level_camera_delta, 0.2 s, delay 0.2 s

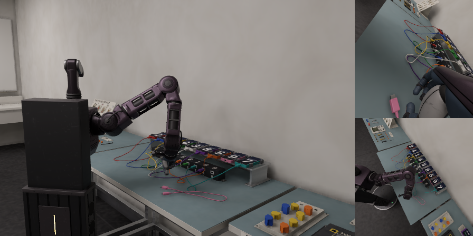R -51 493 1325, 0 100 0, -19 0 98, 8, tips 15 25 90, 15 54 92, 6 36 62, -8 34 55, -18 33 50. Base. Camera 569, 0 17 99, 100 -1 0

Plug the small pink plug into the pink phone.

R500500500500500500501t500501500i500500500m500500500r500500500l500500499 B472473475
